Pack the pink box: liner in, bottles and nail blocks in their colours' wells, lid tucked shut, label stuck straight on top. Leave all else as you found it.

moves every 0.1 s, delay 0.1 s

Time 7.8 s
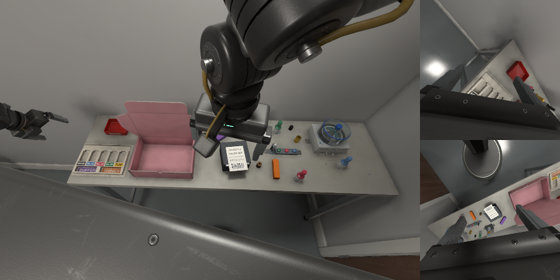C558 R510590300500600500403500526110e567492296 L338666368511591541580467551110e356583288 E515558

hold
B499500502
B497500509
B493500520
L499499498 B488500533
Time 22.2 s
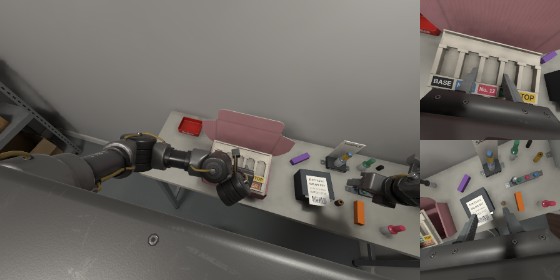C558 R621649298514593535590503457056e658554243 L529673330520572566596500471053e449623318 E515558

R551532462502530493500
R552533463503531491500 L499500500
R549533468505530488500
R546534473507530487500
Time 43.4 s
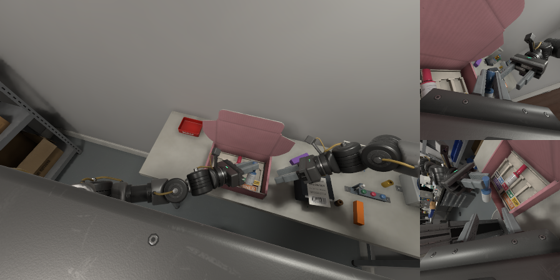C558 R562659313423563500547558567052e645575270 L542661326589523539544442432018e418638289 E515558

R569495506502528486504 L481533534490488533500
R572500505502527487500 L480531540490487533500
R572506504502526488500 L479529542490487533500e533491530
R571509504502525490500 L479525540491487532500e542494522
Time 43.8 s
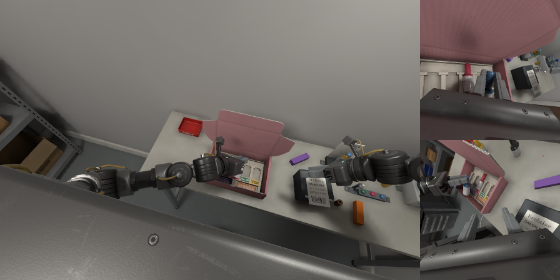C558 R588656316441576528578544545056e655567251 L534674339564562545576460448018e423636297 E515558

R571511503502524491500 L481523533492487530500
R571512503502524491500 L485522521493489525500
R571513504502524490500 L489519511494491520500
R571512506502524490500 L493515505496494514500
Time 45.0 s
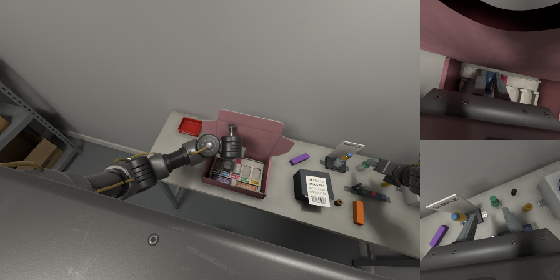C558 R665672330525578558589505455056e655574244 L525687353512590543596501471018e447634303 E515558

R505512508502505495500 L500500500
R501506503
hold
hold
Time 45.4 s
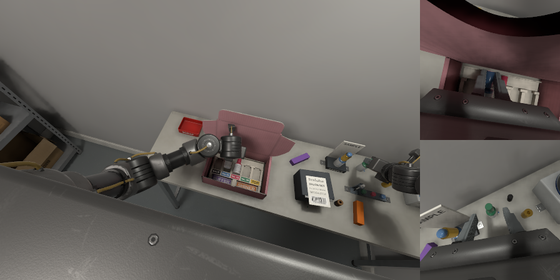C558 R669677334535574557585500448056e652580249 L525687353512590542596501471018e447634303 E515558

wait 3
R499500500
hold
hold
R499500500500501500500
hold
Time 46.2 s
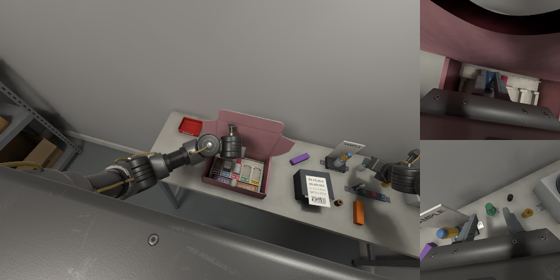C558 R668678334535574557585500448056e652580250 L525687353512590542596501471018e447634303 E515558

hold
R501508501 L499505500
R501517502 L499510499501500499500
R502528505 L499514499502500499500
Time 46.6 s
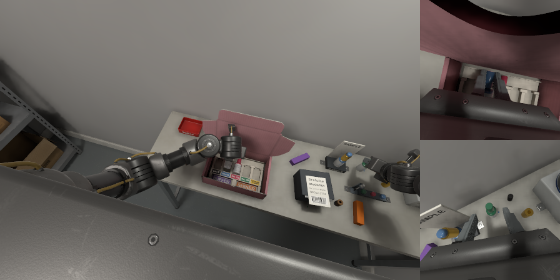C558 R668678334536574557585500447056e652580250 L525688353512590542596501471018e447634304 E515558

R503533508 L500514500
R505532510500500501500 L499511499
R506526510 L499507497499500500500
R507519511500500500500 L498506497496500501500
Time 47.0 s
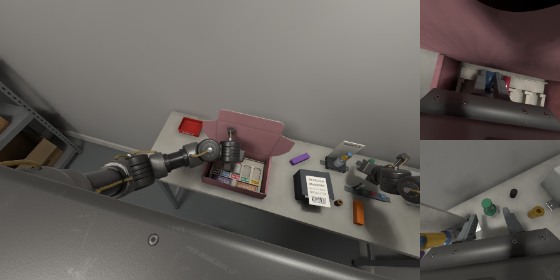C558 R669690337535574557585500447056e646589256 L525693353513589544596500471018e446633305 E515558

R506515510 L499508498494500502500
R504509506 L500510499494500502500
L501510500495500501500
L500506500497500501500
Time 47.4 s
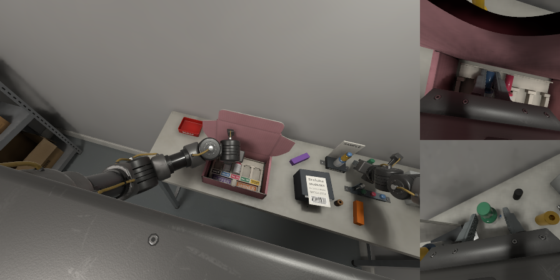C558 R672697340535574557585500447056e641596261 L525696352511592539596500472018e449634303 E515558

L500504499499500500500
hold
R500500501500500500460 L499504500499500500512
R500500501500500500460
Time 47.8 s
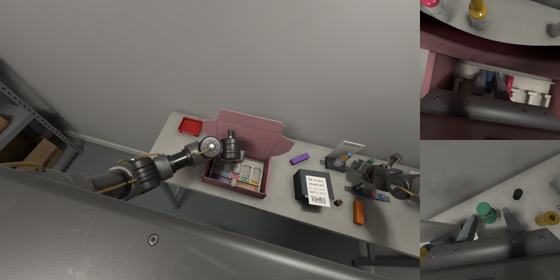C558 R672697341535574557585500447056e640596261 L525697353511592537596500472018e450634303 E515558

R500500501500500500460
hold
R500500500500500500460 L499501500
R500500500500500500470
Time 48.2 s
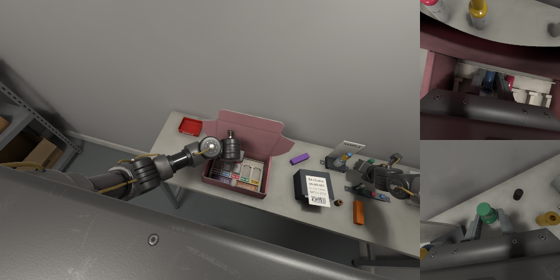C558 R672697341535574557585500447030e640596261 L525698352511593536596500472030e450634303 E515558

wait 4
R500500500
hold
hold
R500491500e505489500 L499492498
R500479499499499501500 L499482496
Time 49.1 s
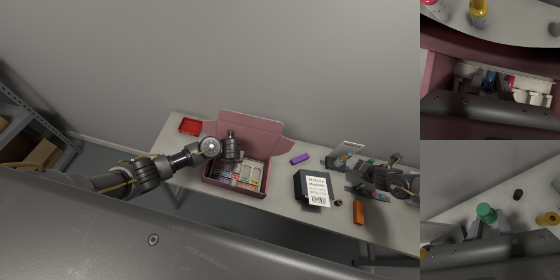C558 R672697340535574557585500447029e640596261 L525698352511593536596500472030e450634302 E515558

R497464497498497503500 L501470492501502495500
R491456491496494507500 L503464489501503489500e486510484
R481449482494490510500 L506459485502506481500
R469448473492486513500 L511457482503508474514
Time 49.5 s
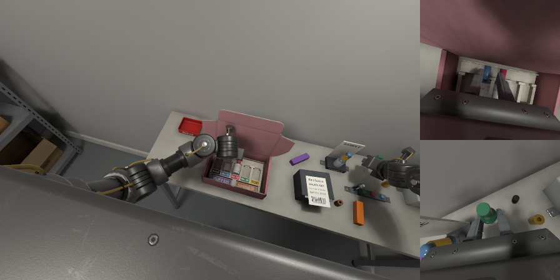C558 R670683338528578556587503451029e647585257 L525686349520591536595491469030e447637298 E515558

R455457469491484514500 L514460477504510470500
R443467470490483514500 L515463474504511468500
R434478476489483513500 L514467473503512468500
R430485483490483512500 L512470473502513467500
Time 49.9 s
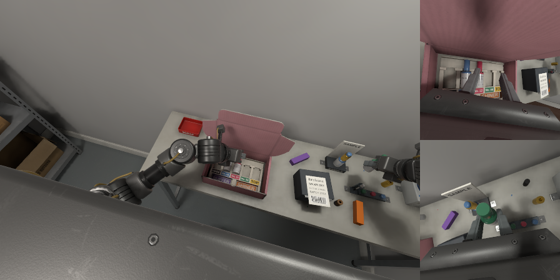C558 R652667327503587549594514469029e656569245 L531671340558574535580458456044e435641288 E515558

R426490488490484511500e498491513 L510470472502513466500e467503476
R426492491490485510500e495494522 L508469472502513467500
R425492492490486509500e493497526 L509466472502514467500
R427493492491487509500e491500528 L512466474501514467500
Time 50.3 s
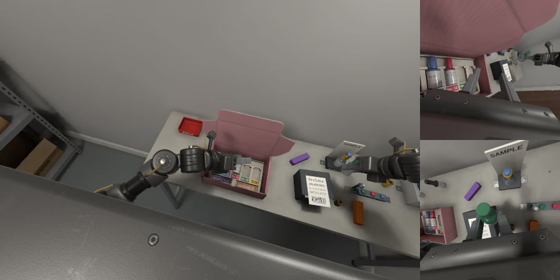C558 R621663322480592534596526488029e656565250 L535657328591536522541430442044e421643277 E515558

R428492491491488509500e489499531 L517466477500514467500
R428490490491488508500e487500533 L523467480499513469500
R429488489491488508500e485498535 L526473485499511474500
R430487488491488508500 L526480490500509479500
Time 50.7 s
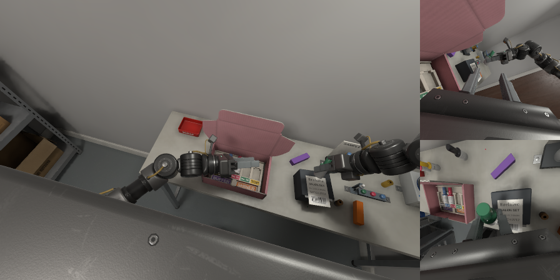C558 R596660318467592521594534499029e652565259 L542646321600500506504421439044e423643276 E515558

R431485486491488508500 L520486494500507485500
R432483484490489508500 L514491497500505490500
R439482484490489508500 L507496498
R446483485491490508500
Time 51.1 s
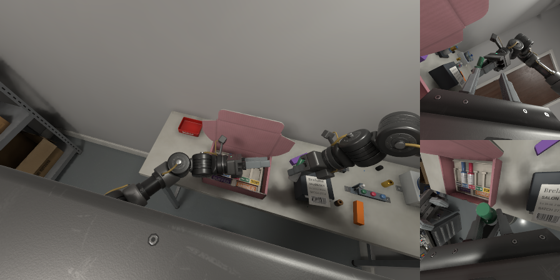C558 R566653312454589501589546509029e642565277 L550640318598481498483422440044e433644280 E515558

R461487489493492506500
R474491492495495504500
R487495496
hold
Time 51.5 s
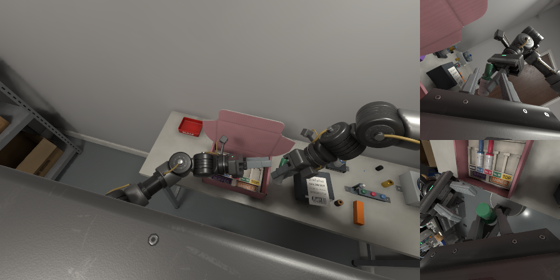C558 R555649309450586491585551512029e638565282 L550640318598481498483422439044e433644280 E515558

hold
hold
L506499499
L512498499
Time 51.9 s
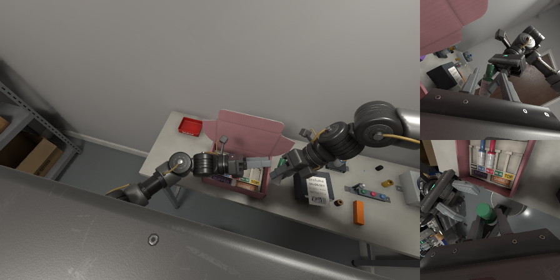C558 R555649309449586491585552512029e637565283 L550640318598481498483422439044e433644280 E515558

L518496499499500499500
L521496500
L520496500
L516496499
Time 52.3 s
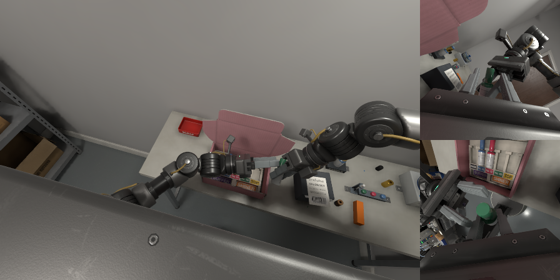C558 R555649309449586491585552512029e637565283 L557639318598480498483422440044e438644280 E515558

L509498499
hold
hold
L501499499501500500460
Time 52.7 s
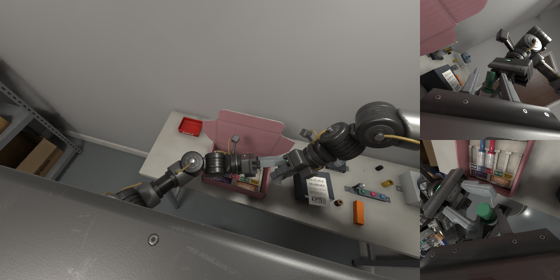C558 R555649308449586491585552512029e638565283 L560639318598480498483422440044e442644281 E515558

L501499499501500500460
L501499499500500500460
hold
L500500500500500500472
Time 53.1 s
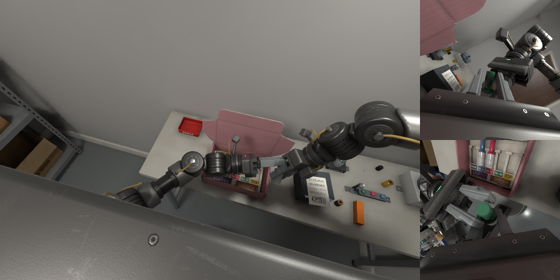C558 R555649309449586491585552512029e637565283 L560638318598480498483422440021e442644281 E515558

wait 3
R500499499500500500523
hold
L499500500
hold
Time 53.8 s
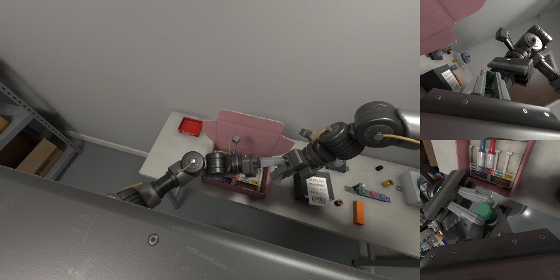C558 R555649308449586491585552512040e637565283 L560639318598480498483422440018e442644281 E515558

hold
hold
R503496501 L500501501500499502500
R507488501e505488496 L499504504500498505500
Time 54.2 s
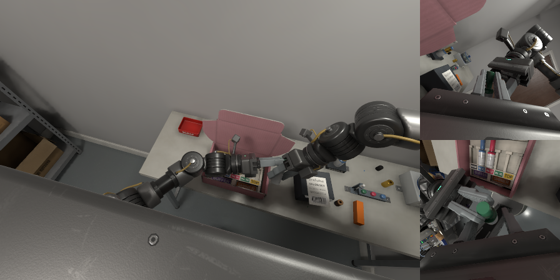C558 R555648309449586491585552512052e638565283 L560639318598481498484422440018e442644281 E515558

R513477503500500501500e509482492 L498506506501497511500
R519467505500499503500e514477485 L496506507502496518500
R525464516502499507500e517480481 L491506505502494525500
R528469531504498512500e514487483 L483507500502492529500
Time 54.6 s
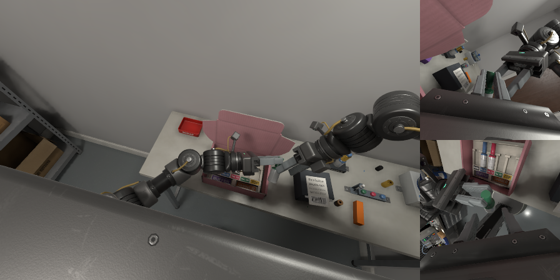C558 R561639310447584491583554513052e641559280 L559641320600498502500422438018e440643281 E515558

R531482546507497514494e507495492 L476513497502490532500
R532497554510496512500 L471524497503489533500
R532508557513496508500 L470536504503487534500
R530515553514496504500 L474545514503486534500
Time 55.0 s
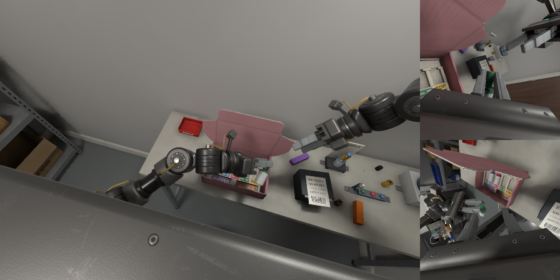C558 R573633328434575496573565523046e644556276 L549648320591539516540432438018e433643282 E515558

R528520551517496501500 L482551526502485534500
R525525549519495498500 L492553537502484534500
R517533547522494496500 L500553544501484533500e540489533
R506540545524492493500 L506550547500484532500e547481543
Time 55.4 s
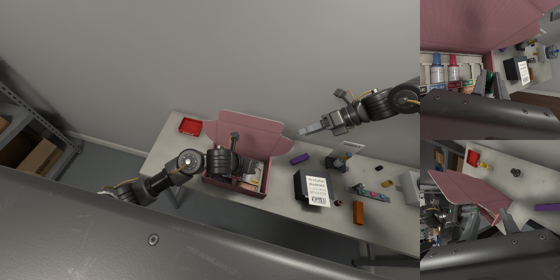C558 R583641348433574509570558542046e639560282 L544667331560573533576461449018e439643285 E515558

R495546540524492491500 L506544543500484528500
R485547535524492490500 L505536531500486524500
R480546527522493489500 L502527519500489519500
R479542521520494490500 L501518509500492513500
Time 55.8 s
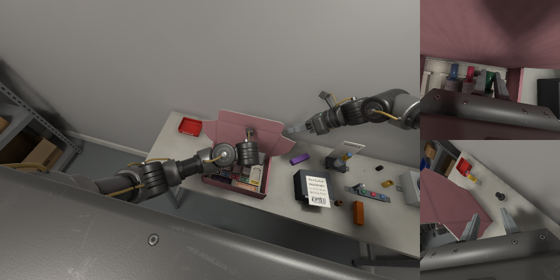C558 R580660364440575527568531567046e629573289 L545685345520589542594494467018e460633300 E515558

R480539517518494490500 L500510504500495507500
R482537514516494491500 L500504501500498503500
R485530512514495492500
R489522508510497494500 L500500500
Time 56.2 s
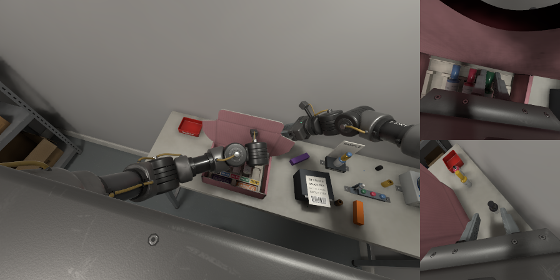C558 R575673370446575537565509576046e623581292 L545687347512590542596501472018e465631302 E515558

R493513504506498496500
hold
R499501500501500499500
hold
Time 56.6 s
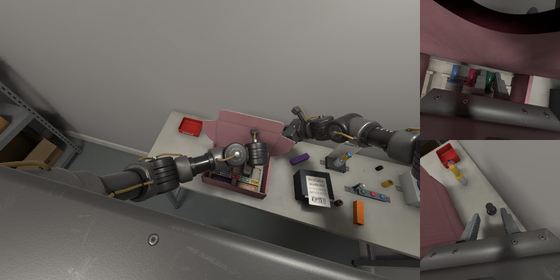C558 R572678371448575542563500578046e619586293 L546687347512590542596501472018e465631302 E515558

hold
R498508500 L500505500501500499500
R497517501 L501511500
R495528503500500501500 L500514500501500499500
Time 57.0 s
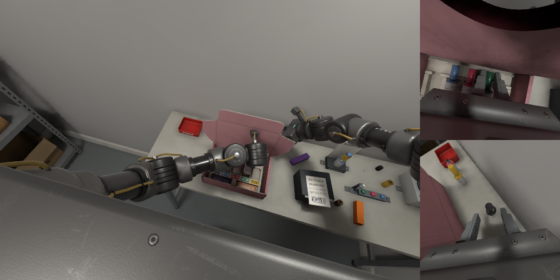C558 R572679372448575542563500578046e619586293 L546689347512589543596500472018e465631302 E515558

R494532506 L500514500501500499500
R491530507 L499510498
R490525508 L498507497499500500500
R490519508 L499506497497500501500
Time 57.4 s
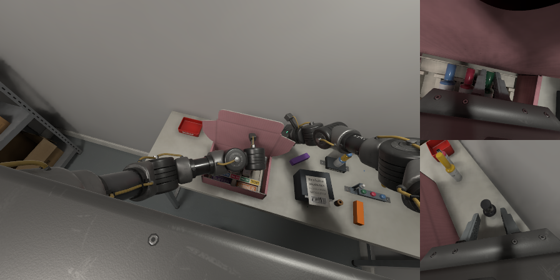C558 R569691374447574542563501578046e609596294 L546693347513589544596500472018e465631302 E515558

R490515507 L500508498494500502500
R494509505 L501509499494500502500
L500509500494500502500
L500506500
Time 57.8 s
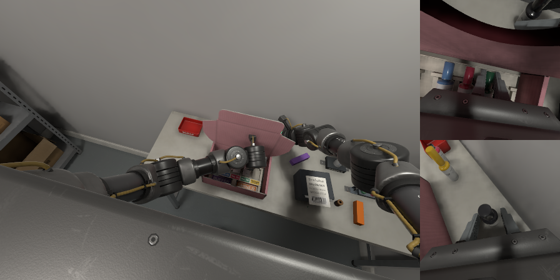C558 R566696376448574542563501578046e598602296 L546697346511592538596500472018e468631301 E515558

hold
R500500500501500500460 L499504500500500500512
R500500501500500500460
R500500500500500500460
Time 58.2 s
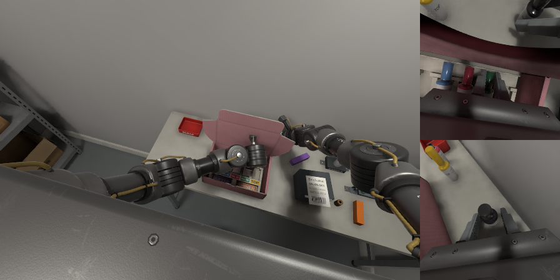C558 R566696376448574542563500578036e598603296 L546697346511593536596500472023e469631300 E515558

R500500501500500500464
R500500500
hold
hold
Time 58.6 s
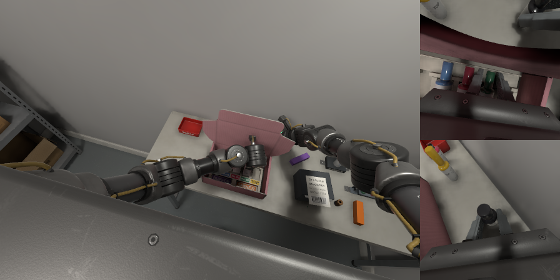C558 R566696376448574542563500578029e597603296 L546698346511593536596500472030e469631300 E515558

hold
R501491500 L499492498
R501480500 L498482496500501499500
R506465498499498501500 L499470494502504494500
R510457494499496502500 L499465491504507488500
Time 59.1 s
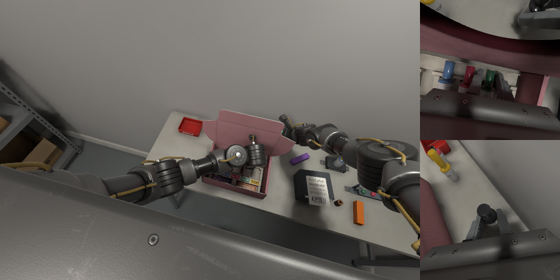C558 R566693376448574543563500577029e602599296 L545695345511593536596500471030e467632299 E515558

R521455488498494503500 L498462489508511481500
R530460480498493503500 L497460488510514475514e440510500
R538467470497492503500 L495461486512517472500
R541471461497492503500 L493461484513518471500
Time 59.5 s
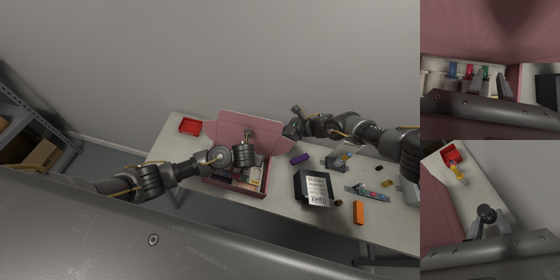C558 R574677372443573537558503581029e617586294 L545680342536584541589482458032e451636298 E515558

R539475452497492504500 L493462481514519471500
R531477446497493503500 L493462481514519472500
R519478442496493503500 L493462482515519471500
R506479442496493502500e531472470 L495463484516518471500
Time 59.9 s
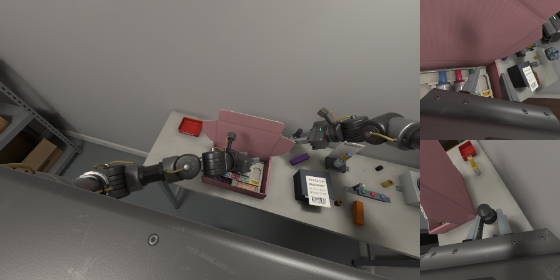C558 R589666352437572528549509587029e638573279 L542664334576552539561461431044e421635297 E515558

R488480444495493502500e524476474 L497464486517517471500
R472480449495493502500e517481480 L501464487517516471500
R458480461494493502500e506488495 L508463488517516471500
R450481474494494502500e497490507 L514463490516515472500
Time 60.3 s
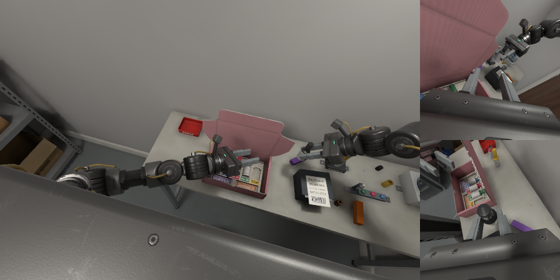C558 R585658334434572520542514590029e645566272 L541652330595516528532460414044e414634296 E515558

R445480486494495502500e489492519 L520468493514512475500
R448480493494496501500 L523475496511509480500
R461481494495496500500 L521483497508506486500
R476485492496497500500 L516488499505503491500
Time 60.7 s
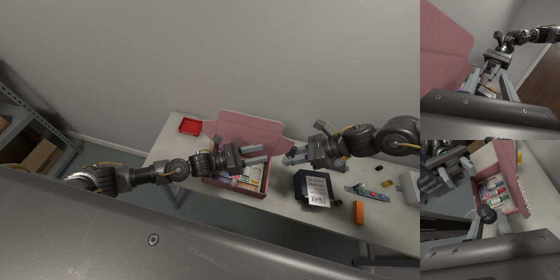C558 R563650326431572508535523591029e641561279 L549638326597477510503473404044e425636298 E515558

R490491493 L509495499503501495500
R497496496499500501500
hold
hold
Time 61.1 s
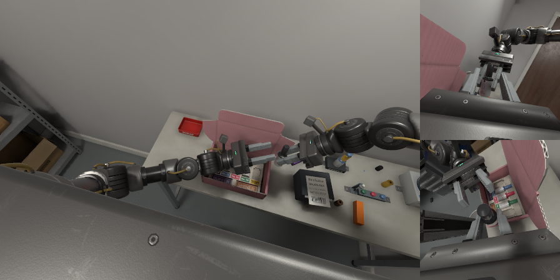C558 R559647324431572505533525591029e641560280 L553636326595471507500476403044e428636299 E515558

hold
hold
L505498500
L512496500499501500500
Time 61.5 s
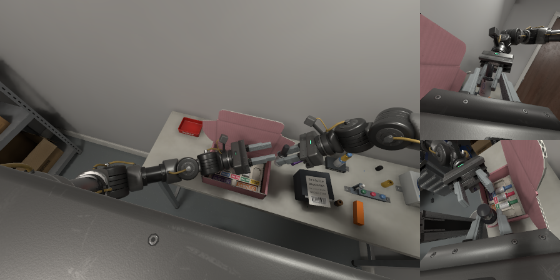C558 R559647324431572505533525591029e641561279 L553636326595471507500476403044e428636298 E515558

L519494501
L521494502
L520494502
L515495501
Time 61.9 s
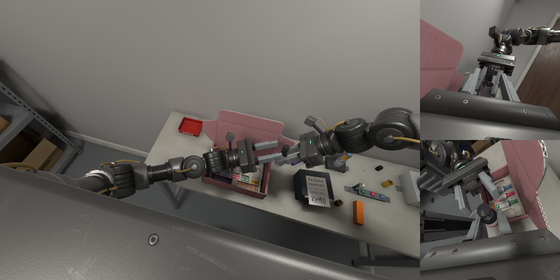C558 R559647324431572505533525591029e641561279 L559634327595471506499476403044e433636300 E515558

L508497500
L503499500
hold
L500500500500500501460
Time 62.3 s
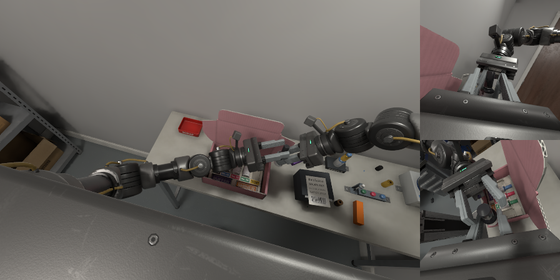C558 R559647324431572505533525591029e641561279 L563633327595471507499475403044e437636301 E515558

L500500500500500501460
L500499499500500500460
hold
hold
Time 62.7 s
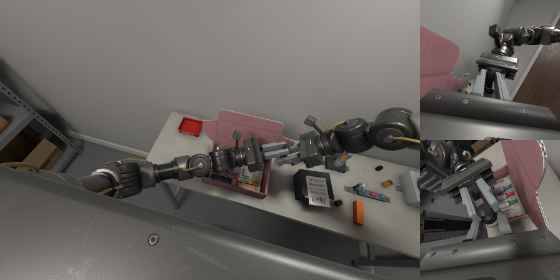C558 R559647324431572505533525591029e641560279 L563633327596472507499475403018e437636300 E515558

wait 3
R500500500500500500523
hold
hold
L500500500
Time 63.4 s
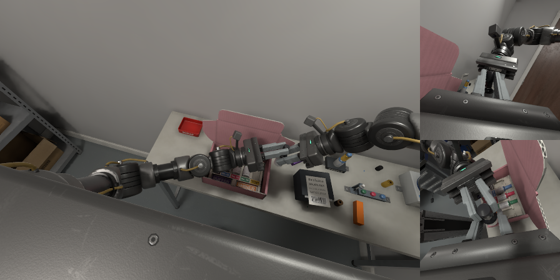C558 R559647324431572505533525591037e641560279 L563633327596471507499475403018e437636301 E515558

hold
hold
R503496499 L497502502499499501500
R510488499 L493505504497498504500
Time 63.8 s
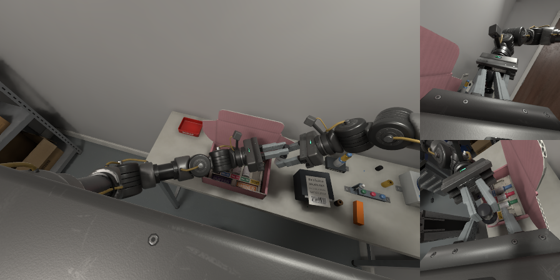C558 R560647324431572505533525591052e641560279 L563633327596472507500475403018e437636300 E515558

R521478499500501499500 L485509508495496509500
R532469498499502496500 L475513511491494514500
R544472500498505490540 L463517510488491519500
R553484503496510483540 L451520504485488524500
